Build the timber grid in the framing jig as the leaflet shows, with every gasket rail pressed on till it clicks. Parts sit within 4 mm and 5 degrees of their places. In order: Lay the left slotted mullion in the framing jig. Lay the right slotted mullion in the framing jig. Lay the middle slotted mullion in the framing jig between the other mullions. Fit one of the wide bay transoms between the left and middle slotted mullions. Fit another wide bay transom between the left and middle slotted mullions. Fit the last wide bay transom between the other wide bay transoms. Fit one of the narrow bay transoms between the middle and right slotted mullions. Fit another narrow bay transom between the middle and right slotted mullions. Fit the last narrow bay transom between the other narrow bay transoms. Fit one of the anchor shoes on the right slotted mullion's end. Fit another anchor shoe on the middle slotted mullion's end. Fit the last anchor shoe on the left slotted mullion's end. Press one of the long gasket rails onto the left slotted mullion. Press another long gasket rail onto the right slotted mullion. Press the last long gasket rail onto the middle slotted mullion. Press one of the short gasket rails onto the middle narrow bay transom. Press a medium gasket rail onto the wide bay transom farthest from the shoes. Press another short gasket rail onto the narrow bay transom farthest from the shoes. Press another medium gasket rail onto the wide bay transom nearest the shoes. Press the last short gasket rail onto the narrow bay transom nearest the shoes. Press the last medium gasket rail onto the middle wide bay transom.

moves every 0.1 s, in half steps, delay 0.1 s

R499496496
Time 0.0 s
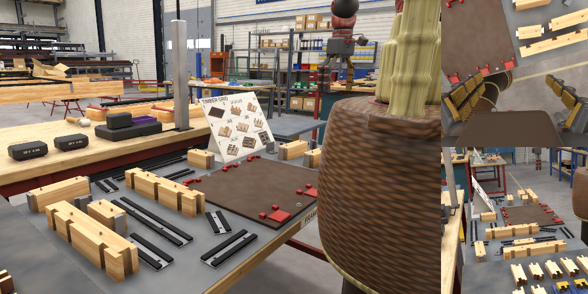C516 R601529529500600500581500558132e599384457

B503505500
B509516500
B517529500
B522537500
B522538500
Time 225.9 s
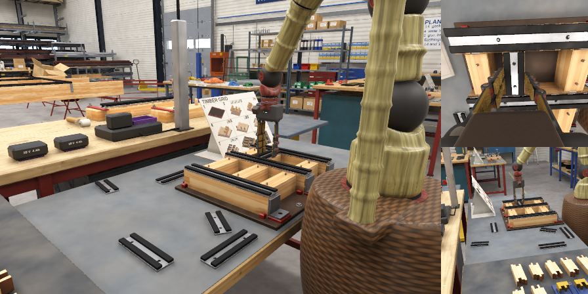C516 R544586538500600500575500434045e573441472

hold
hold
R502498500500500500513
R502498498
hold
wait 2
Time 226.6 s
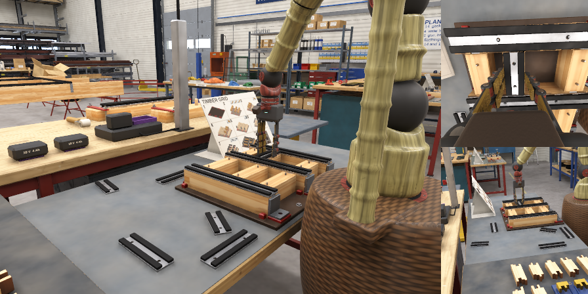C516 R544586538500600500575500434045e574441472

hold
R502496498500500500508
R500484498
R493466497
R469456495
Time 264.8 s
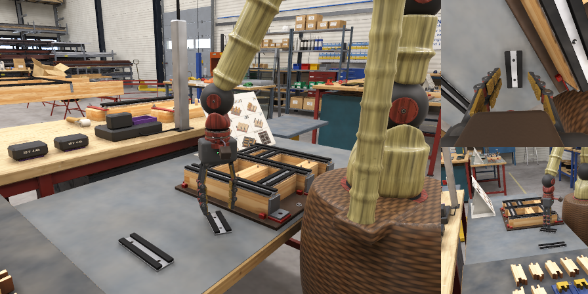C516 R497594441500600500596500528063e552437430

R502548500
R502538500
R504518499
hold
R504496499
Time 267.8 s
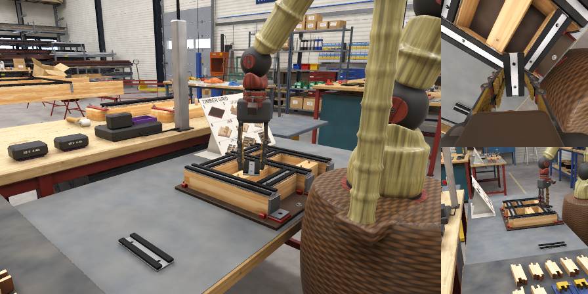C516 R524573466498600499599502486045e583425429

R590498578502532498500
R590498580502534498500
R590498580504534497500
R590498578503532495500
R590498578503532495500
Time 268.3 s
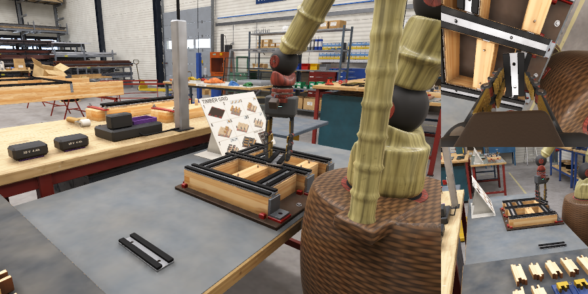C516 R546573487498600499590501457045e588425432

R588502581501532496500
R588508579502530498500
R583518571502522498500
R571528561
R545534537503504495500
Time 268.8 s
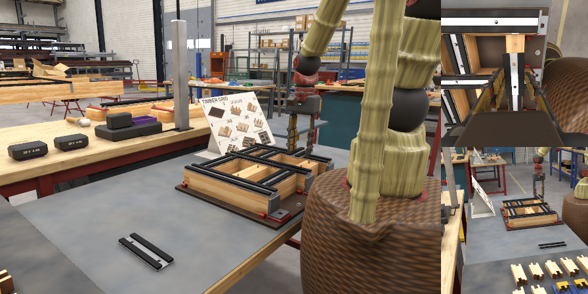C516 R568575507499600499576501435045e589426442

R521532515
R506520501
hold
hold
hold
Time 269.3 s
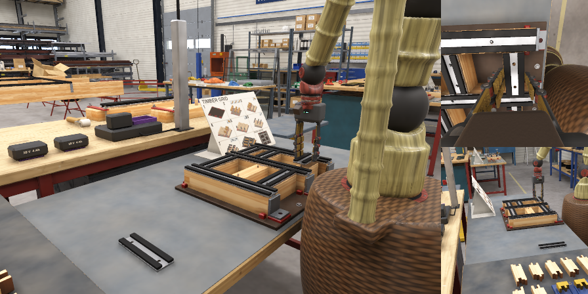C516 R574581512501600501575500434045e589429450

R500498500
R498502500
R496506499498502502500
R496506499
R498506500
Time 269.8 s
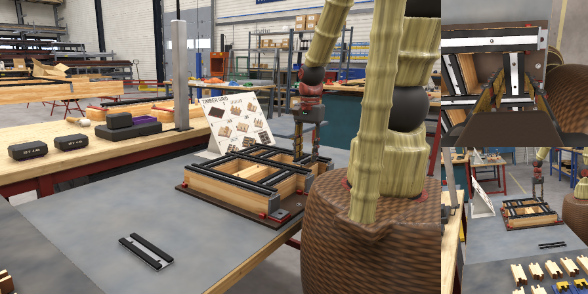C516 R573583512500600500575500433045e588430451

R500506498
R502506498
R502506498
R502508498
R502508498
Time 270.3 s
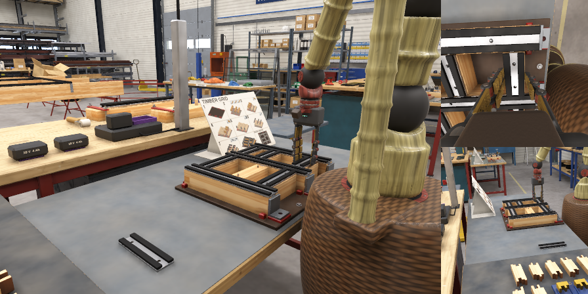C516 R573585512500600500574500433045e588431453

R502508498
R502508498
R502514498
R502518498
R502524498
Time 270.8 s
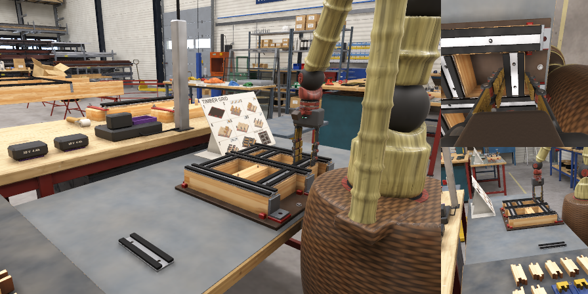C516 R573586513500600500574500433045e587431455

R500498500
hold
hold
hold
hold
hold
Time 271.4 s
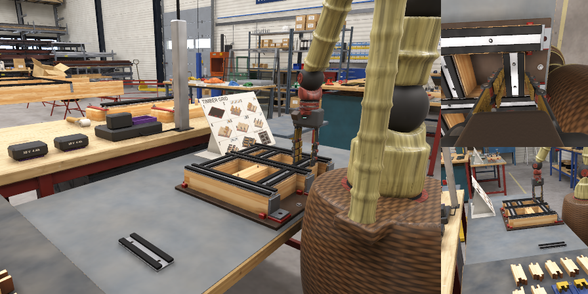C516 R573586513500600500575500433045e587431455

R502496498
hold
hold
hold
R502498498500500500513
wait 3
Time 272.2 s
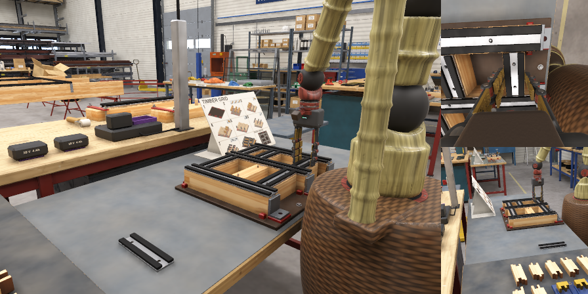C516 R573586513500600500575500433046e587431455

hold
R500496500
hold
R499484496
R496466490500500500505
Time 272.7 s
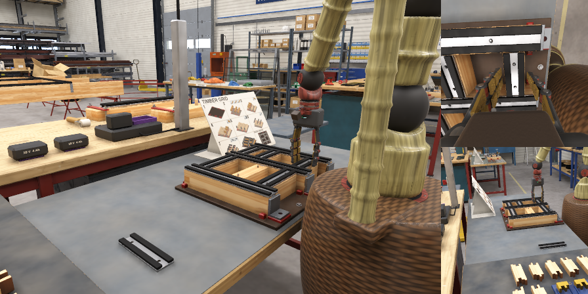C516 R573586513500600500575500433058e587431455

R475456474500496500500
R447460452500492500500
R426472435500486500500
R419484426500478500500
R417492425498470500500
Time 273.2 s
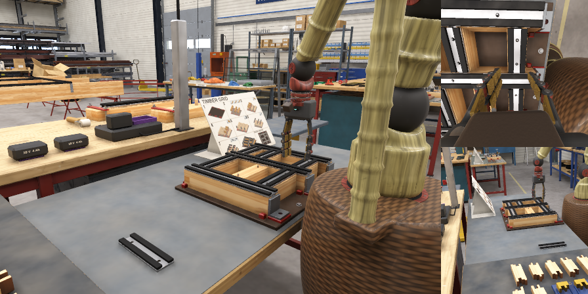C516 R561577502501600501579500439063e587427443

R417496425498464502500
R417496425498464502500
R418498424498464502500
R418498424496464503500
R417498425497464505500
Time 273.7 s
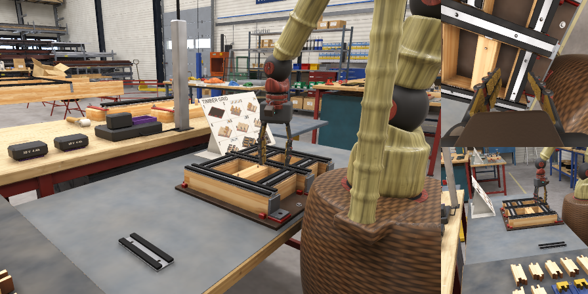C516 R539577482502600502594499467063e583426435

R415498425497464505500
R417498425496464503500
R417498425496464503500
R417498425496464503500
R417498425498464502500
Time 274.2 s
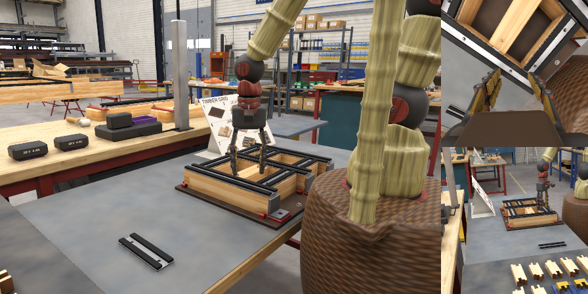C516 R517577463501600501600499499063e576426432

R417496425499464504500
R417496425497464505500
R418498424496464503500
R417498425496464501500
R417498425496464503500
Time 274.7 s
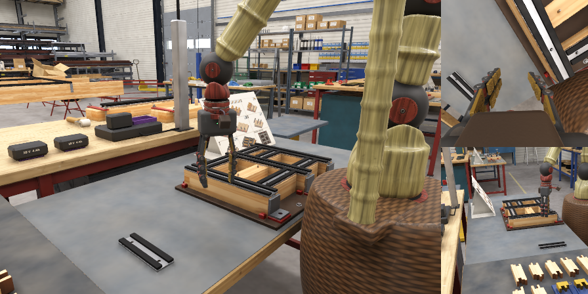C516 R495577443500600501595499531063e564429429

R417498425498464502500
R417498425498464502500
R417500425498464502500
R417504425498464502500
R419516426498468502500
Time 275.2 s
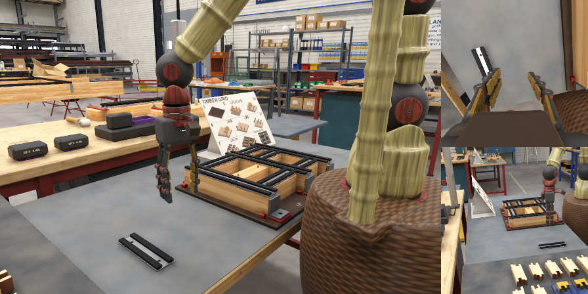C516 R472577424500600501580499559063e549434423

R421528430496472503500
R436546442498480502500
R452562457498488502500
R475562474
R492548489
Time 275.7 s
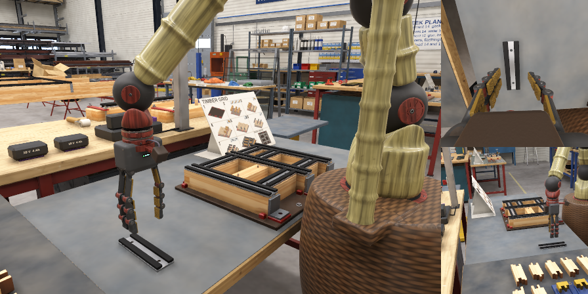C516 R455589409500600501568499573063e531444416

R502526498
hold
hold
hold
R502510500
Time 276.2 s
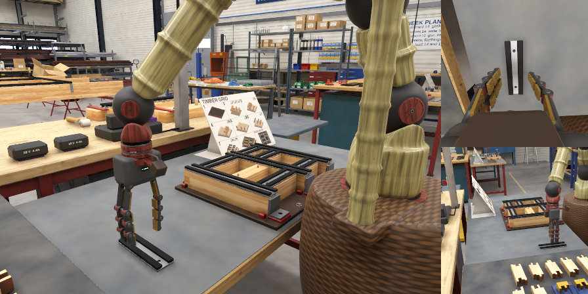C516 R455594408499600500568500573063e528448415

R502524502
R504536501500498500500
R504536501
R504532499
R502520500500500500500
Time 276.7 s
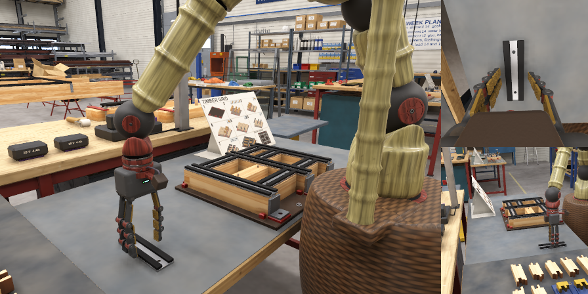C516 R455602408500600500567500574063e524452415

R504508499
hold
R502496500
R502496500500500500470
hold
hold
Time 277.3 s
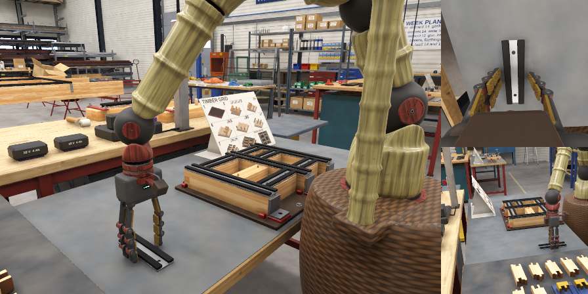C516 R455604408500600500567500574063e522454415

hold
hold
hold
hold
hold
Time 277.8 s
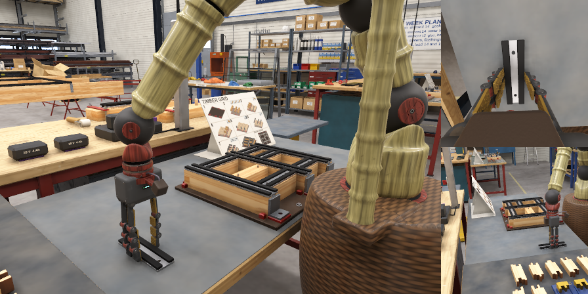C516 R455604408500600500567500574045e522454415

hold
hold
hold
hold
R502478500
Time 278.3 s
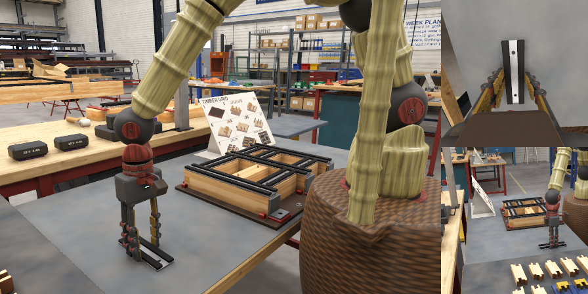C516 R455604408500600500567500574045e522454415

R502456502
R505426505500506502500
R512408512500512500500
R520404523500522500500
R530412534500530498500
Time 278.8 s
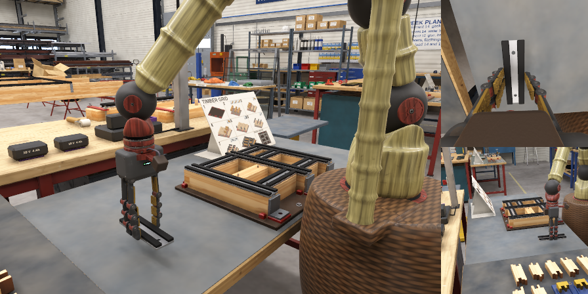C516 R456589410499600500572501570045e530446416

R538430548500536498500
R546444557500538498500
R551460564500538498500
R554470568502538500500
R556484570502538500500
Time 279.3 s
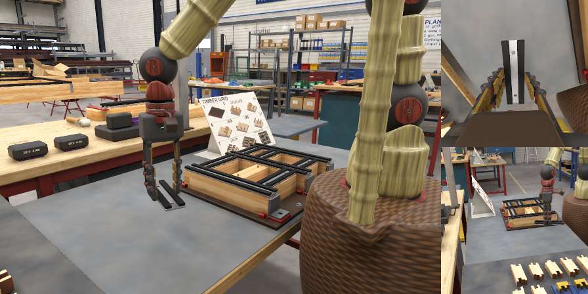C516 R467574424499600499590501543045e545435422

R558492569502536500500
R558496571502536498500
R558496571502538498500
R557496572502538498500
R557496572502538500500
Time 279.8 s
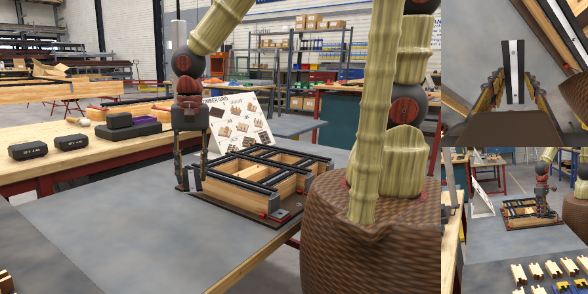C516 R481573443499600499600501510045e555431429

R558496571502538500500
R558496571502536500500
R558498571502536500500
R557498572502538498500
R557498572502538498500
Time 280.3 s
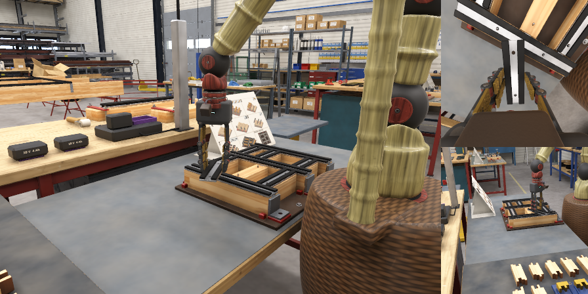C516 R496573462499600499597501476045e564429434

R558498571502538500500
R558498571502538500500
R558498571502536500500
R561502573502534498500
R561508577502532498500
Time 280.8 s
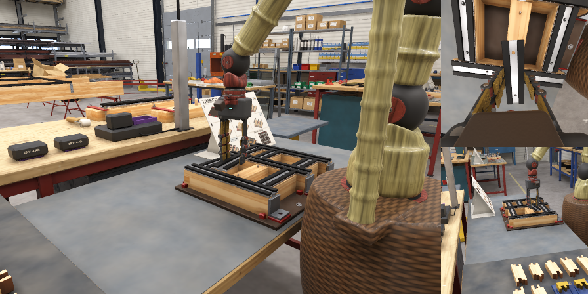C516 R510573481499600499584501445045e570428439

R559518573502522498500
R551528562502512500500
R531532539
R513530516
R504518501
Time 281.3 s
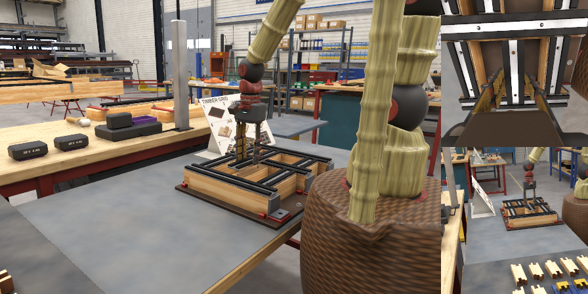C516 R522580496499600499575500434045e570430447

R502504498502500500500
hold
hold
hold
R502500502498500500500
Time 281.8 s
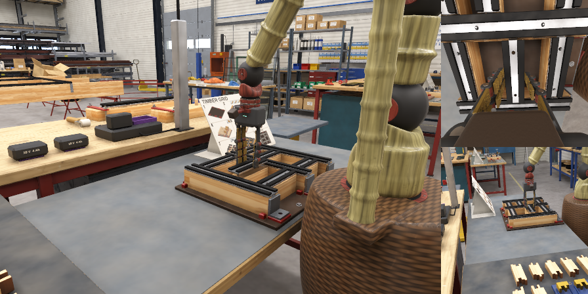C516 R522582495500600500575501434045e569431448

R504506501496502503500
R504508501
R504506501
R504506499
R504506499
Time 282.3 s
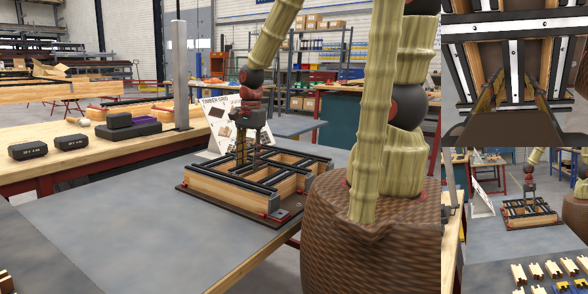C516 R522584496498600499574500433045e568432450

R504508499
R502508500
R502508500
R502508500
R502512500
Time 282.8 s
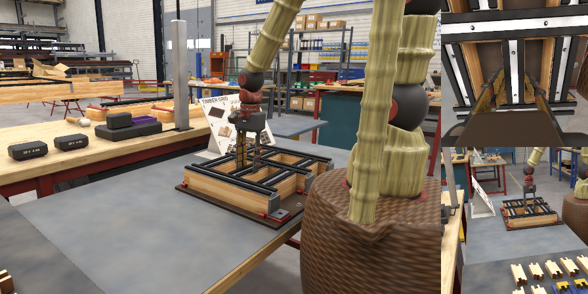C516 R522586496499600499574500433045e567433451

R502516500
R502520500
R504524499
R502498500500500500500
hold
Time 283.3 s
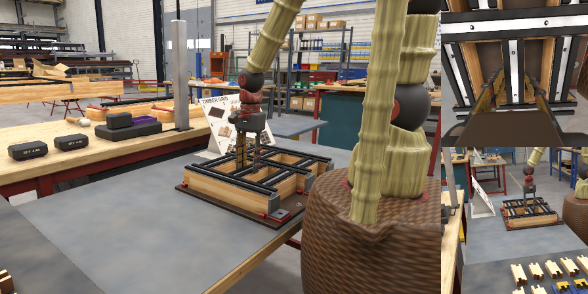C516 R522586496499600499574500433045e566434452

hold
hold
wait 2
R504498499500500502513
hold
hold
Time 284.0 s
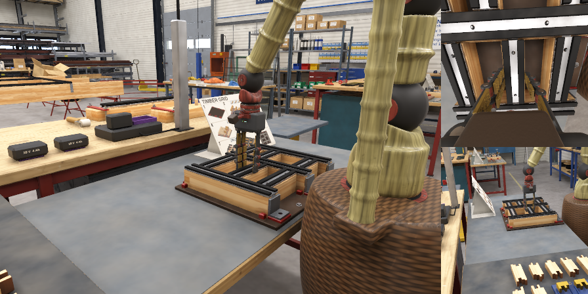C516 R522586496499600499574500433045e567433451

hold
hold
hold
hold
hold
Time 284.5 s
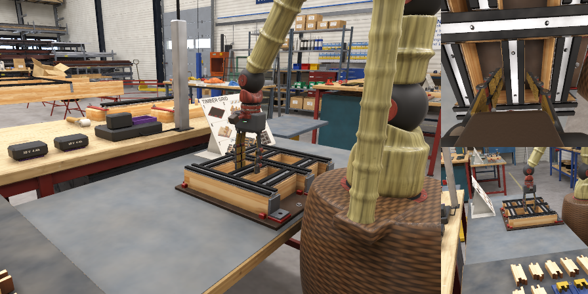C516 R522586496499600499574500433058e567433451

R502492500500500500540
R502474500500500500540
R504450499500500500540
R506422497500500500540
R509400492500500500533
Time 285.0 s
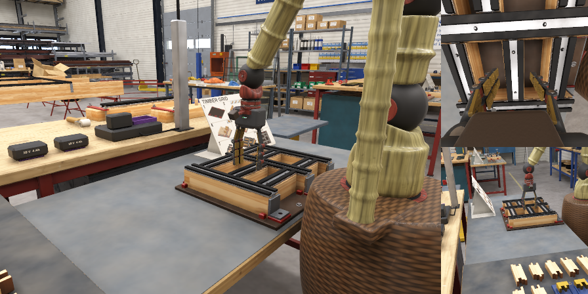C516 R522582496499600499574500433077e569431449

R517392483
R530396471
R542408459
R549424453
R546448458
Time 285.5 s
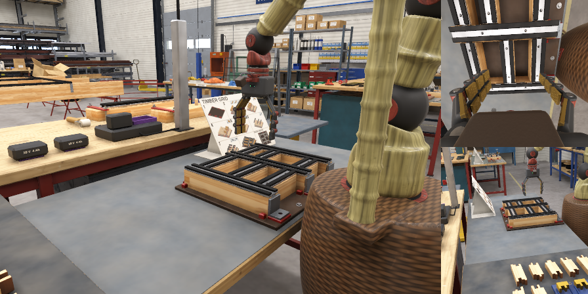C516 R527556490498600500574502433109e586422431

R533468468
R517486483
hold
hold
hold
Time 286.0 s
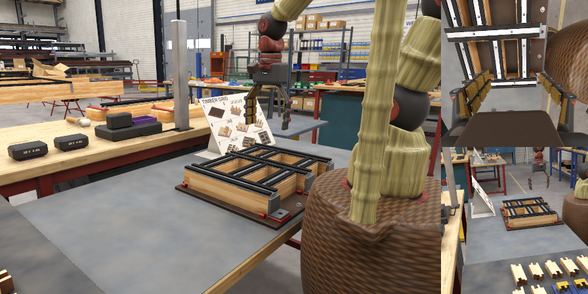C516 R534549483498600500574501433109e595421422

hold
R506496499
R506496499
hold
hold
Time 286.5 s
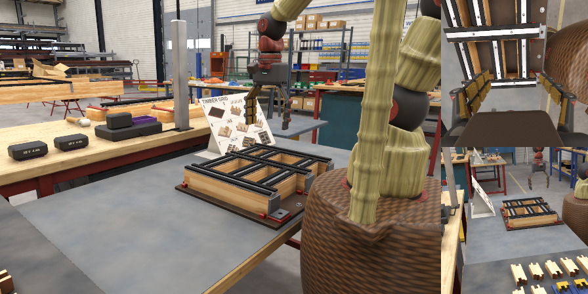C516 R534549483499600499574500433109e595421422

hold
hold
hold
hold
hold
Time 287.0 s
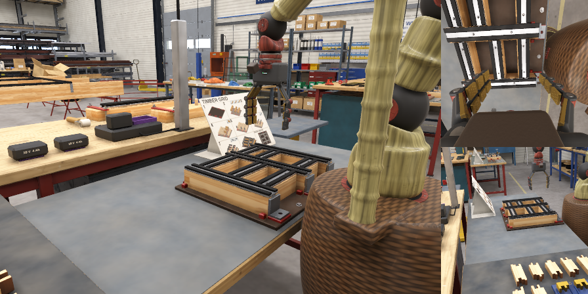C516 R534549483499600499574500433109e595421422

hold
hold
hold
hold
hold
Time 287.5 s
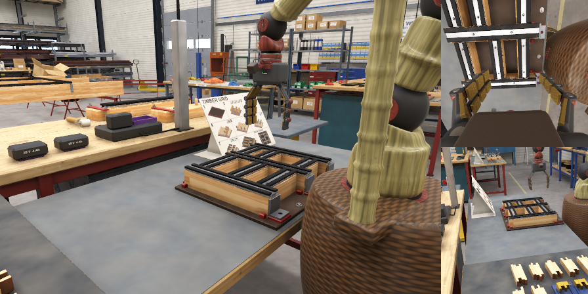C516 R534549483499600499574500433109e595421422

done
